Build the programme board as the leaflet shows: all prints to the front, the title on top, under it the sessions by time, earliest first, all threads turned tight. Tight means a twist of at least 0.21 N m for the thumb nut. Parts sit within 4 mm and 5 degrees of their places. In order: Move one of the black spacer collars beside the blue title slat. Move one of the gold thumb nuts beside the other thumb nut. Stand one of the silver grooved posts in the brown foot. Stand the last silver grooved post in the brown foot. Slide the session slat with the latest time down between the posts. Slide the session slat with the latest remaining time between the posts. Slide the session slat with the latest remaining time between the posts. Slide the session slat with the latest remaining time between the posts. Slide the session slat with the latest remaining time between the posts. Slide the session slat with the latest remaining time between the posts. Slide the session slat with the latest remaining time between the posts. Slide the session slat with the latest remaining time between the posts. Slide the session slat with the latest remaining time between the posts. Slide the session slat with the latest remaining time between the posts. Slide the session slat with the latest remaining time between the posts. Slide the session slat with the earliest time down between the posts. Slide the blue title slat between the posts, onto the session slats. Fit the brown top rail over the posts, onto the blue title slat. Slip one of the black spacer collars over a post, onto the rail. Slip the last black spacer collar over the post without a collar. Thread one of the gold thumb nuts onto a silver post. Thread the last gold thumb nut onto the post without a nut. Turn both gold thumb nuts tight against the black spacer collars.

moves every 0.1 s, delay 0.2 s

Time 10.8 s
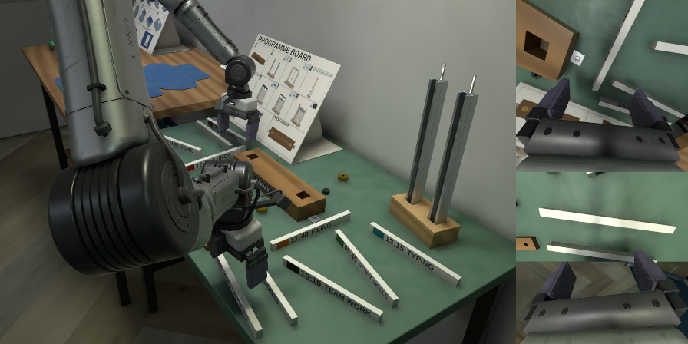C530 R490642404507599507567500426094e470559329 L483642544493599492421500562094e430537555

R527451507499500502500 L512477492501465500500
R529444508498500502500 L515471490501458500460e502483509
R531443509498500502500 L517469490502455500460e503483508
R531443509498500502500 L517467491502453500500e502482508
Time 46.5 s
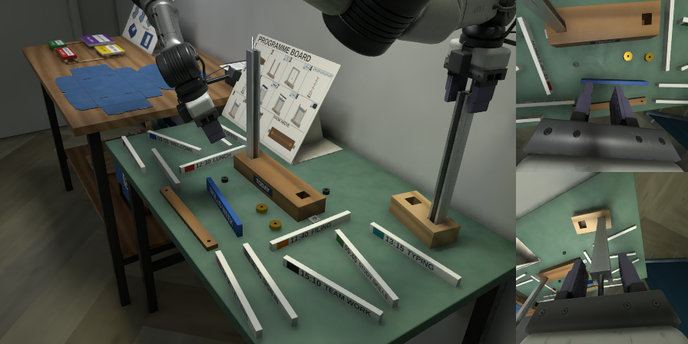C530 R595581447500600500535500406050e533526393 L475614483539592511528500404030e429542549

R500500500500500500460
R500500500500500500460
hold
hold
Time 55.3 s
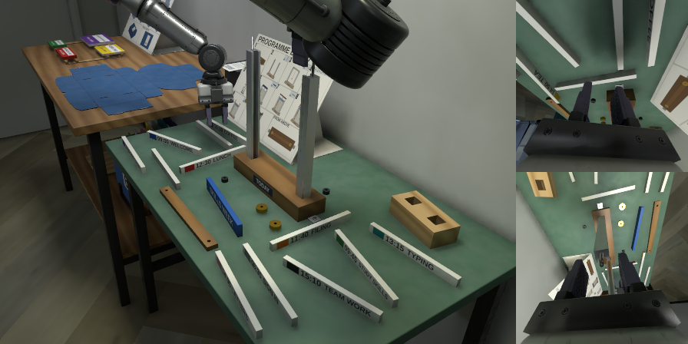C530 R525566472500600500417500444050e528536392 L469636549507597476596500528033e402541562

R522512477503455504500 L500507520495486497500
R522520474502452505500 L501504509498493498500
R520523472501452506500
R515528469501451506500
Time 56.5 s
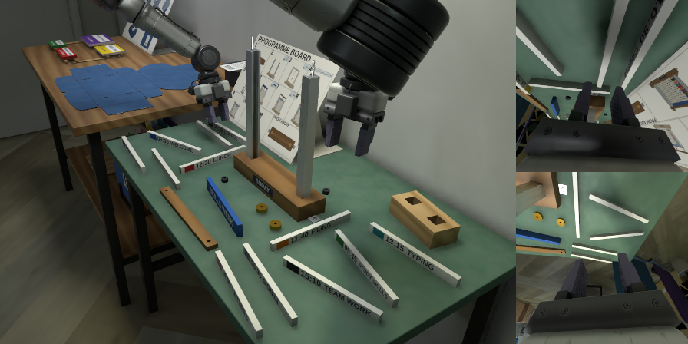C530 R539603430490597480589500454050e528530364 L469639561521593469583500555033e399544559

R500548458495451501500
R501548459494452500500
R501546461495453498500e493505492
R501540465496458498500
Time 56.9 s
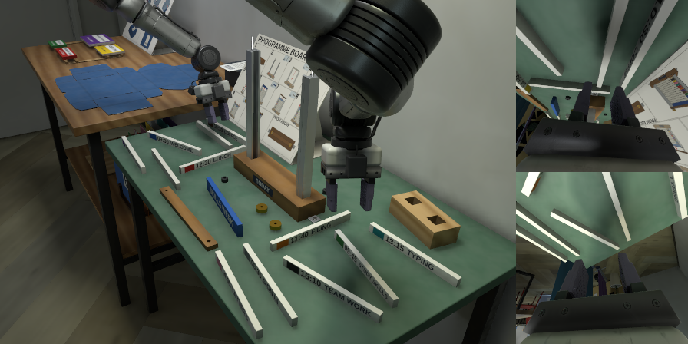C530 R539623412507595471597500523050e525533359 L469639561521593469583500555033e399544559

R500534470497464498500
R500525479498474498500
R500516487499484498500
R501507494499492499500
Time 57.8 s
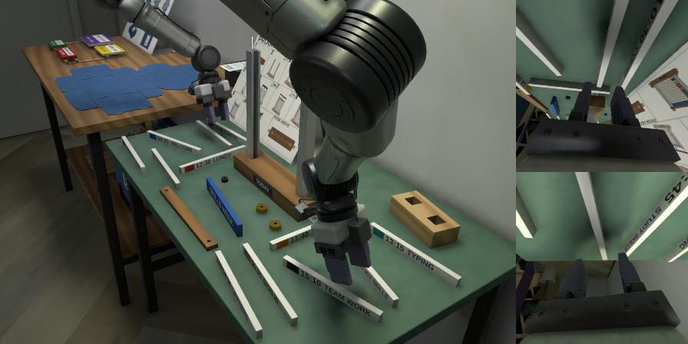C530 R540640398527593476568500574050e522535356 L469639561521593469583500555033e399544559

R500500500
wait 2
L495504508505500503500
L489510517510500506500
L481517529517500511500
L477522535521500514500
R500500500 L482525530518500511500
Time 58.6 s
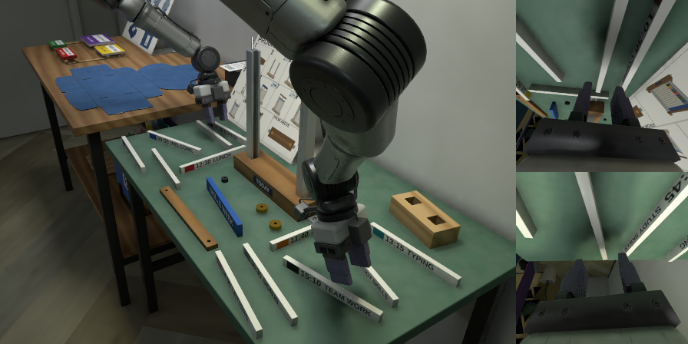C530 R540640398527593476568500574050e522535356 L466642566515596478583500555033e400544559

L488527519511500507500
L494525508505500504500
L498519502
L500510500501500500500
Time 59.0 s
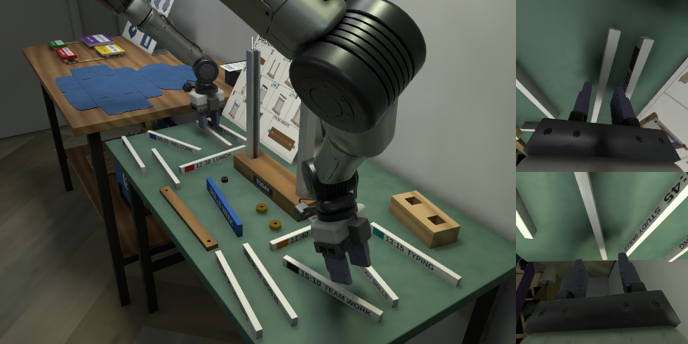C530 R540640398527593476568500574050e522535356 L459651576501600498583500555033e406547555

hold
hold
hold
hold
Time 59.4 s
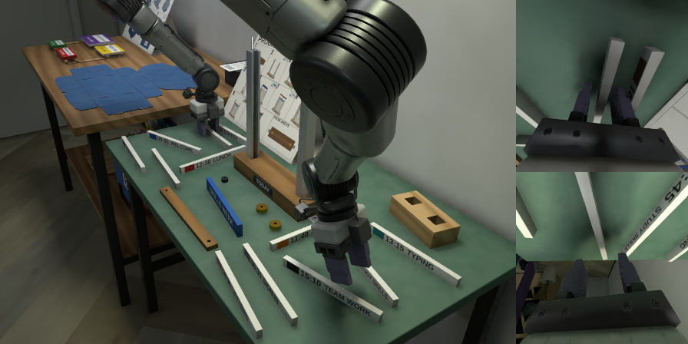C530 R540640398527593476568500574050e522535356 L459657577500600500583500555033e410550551

hold
hold
L500500500500500500467
hold
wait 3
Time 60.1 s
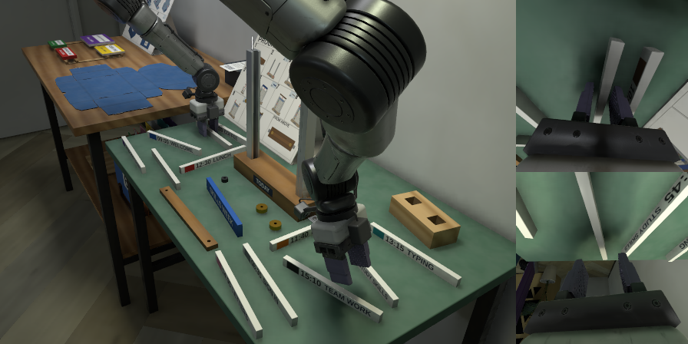C530 R540640398527593476568500574050e522535356 L459657577500600500583500555024e410550551

hold
hold
hold
L500494500
L500482500e488485519
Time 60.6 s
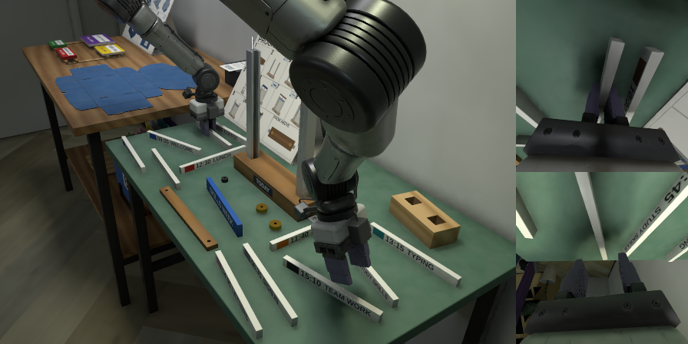C530 R540640398527593476568500574050e522535356 L459657577500600500583500555011e410550551

L500468496500505500500
L498458487500513499500
L497456473500522498500
L495459460500531497500
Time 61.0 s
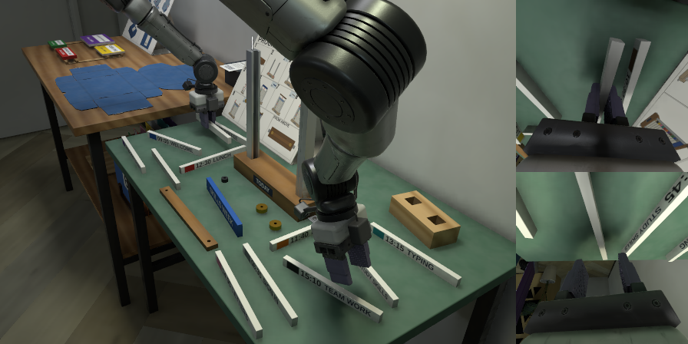C530 R540640398527593476568500574050e522535355 L459647576500600501586499551011e405545558

L496463453500536496500e480475518
L496464452500538496500
L495464453499539496500
L495464452499539496500
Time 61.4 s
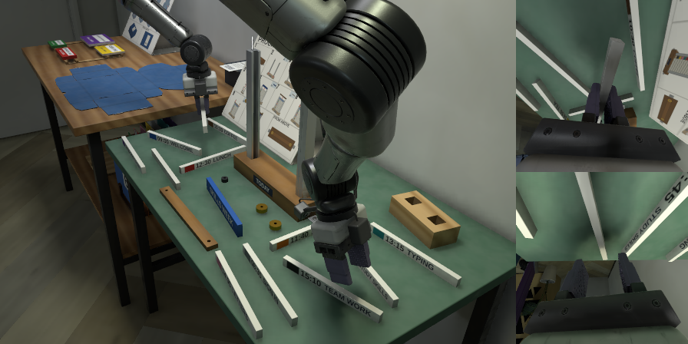C530 R540640398527593476568500574050e522535356 L457630559506600501599494508011e393533568

L496464451498539496500
L499464452497539497500e504485507
L503465454497539497500e512486506
L508466455497539497500e519488504
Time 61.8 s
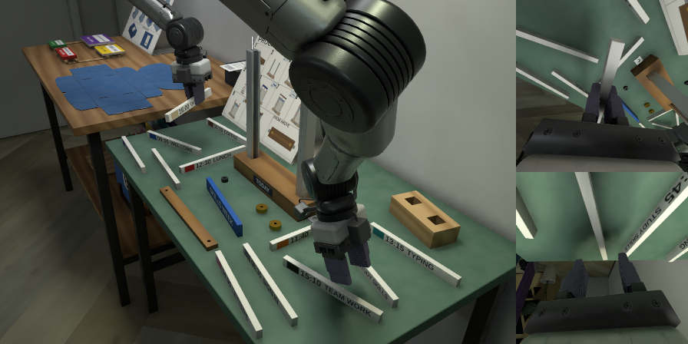C530 R540640398527593476568500574050e522535356 L456615539511599495588488454011e389526572

L513468457496538498500
L519468459496538498500
L524470461496539499500
L529471463496539499500
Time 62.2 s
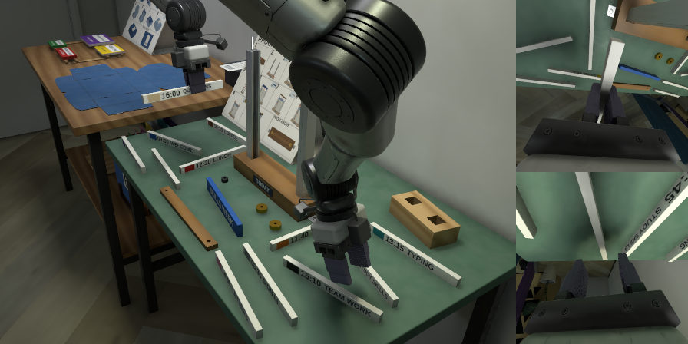C530 R540640398527593476568500574050e522535355 L461599519508598483544481412011e400520574

L535472465495538500500
L540473467495537500500e558486483
L543474468496538501500
L544474469496538501500
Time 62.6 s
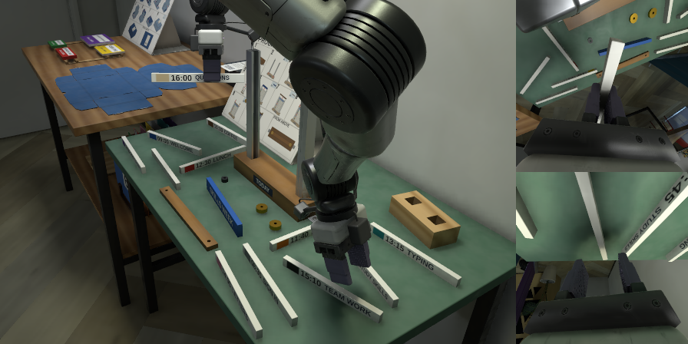C530 R540640398527593476568500574050e522535356 L475587504497597475490475404011e421516569

L544474469496538502500
L544474470497538502500
L544477475497535502500
L545483482497531502500
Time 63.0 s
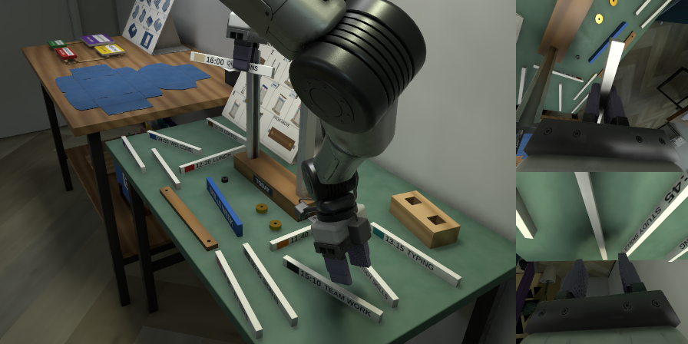C530 R540640398527593476568500574050e522535356 L494576491480595476442469425011e445511556

L540491493498522501500
L530500502500511500500
L517505507501503500500
L507504505
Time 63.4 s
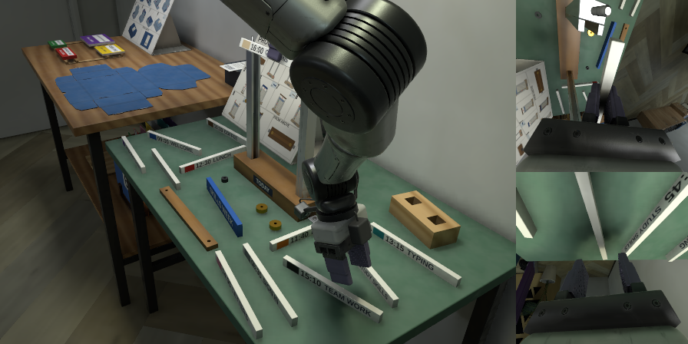C530 R540640398527593475568500574050e522535356 L510571487471594481422466448011e458509544

L502501502
hold
hold
hold
R493505507504500504482 L502502500
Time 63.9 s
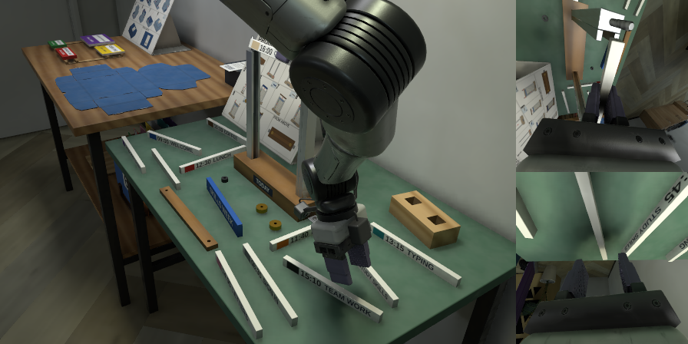C530 R540640398527593476568500574050e522535356 L513573489471594482421466448011e460509541

R485510514508500509500 L504503500
R475516524514500514500 L505504500500501500500
R469521530517500517500 L505504500
R474526525514500515500 L504504500501501498500
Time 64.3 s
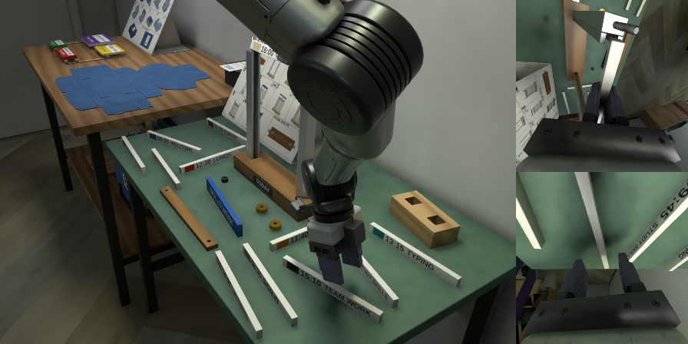C530 R536643402519597483568500574050e521536356 L514573489471594482421466448011e460509540

R484526516509500509500 L503503500503501494500e500495502
R493523507504500504500 L501503501507501487500
R498518502 L498503501509501483500
R499510500 L497505500510501482500
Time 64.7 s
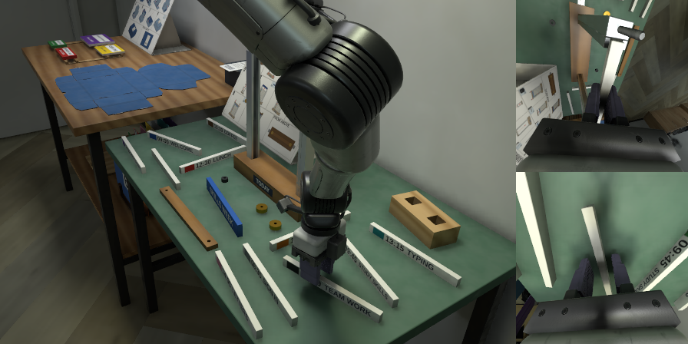C530 R526653411501600500568500573032e519542360 L515575489476596486419472449011e461509539

L498506500508500485500
R501500499 L498504499505500491500
L499501500
hold
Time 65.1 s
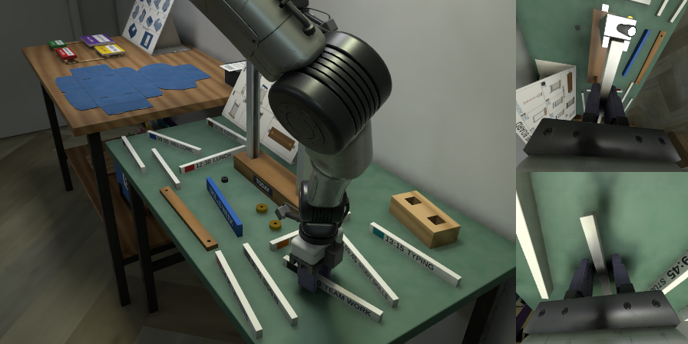C530 R526657411500600500568500573032e517545363 L514577489499600499415499447011e459506543

hold
R500500500500500500468 L500511500
L500523500e501509495
L500536499
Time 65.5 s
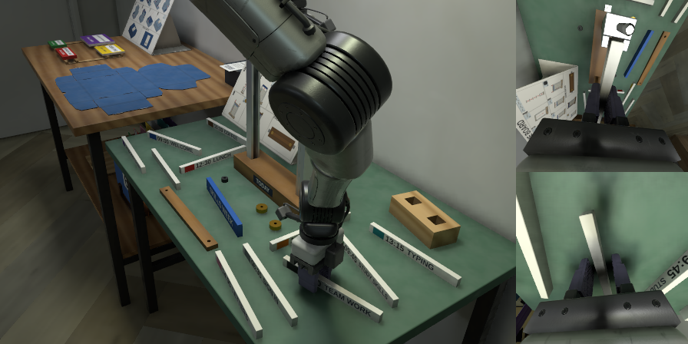C530 R526657411500600500568500573032e517545363 L514579489501600500415500448011e458507543

L501543500
L500549499
L500550500500499500500
L500551500
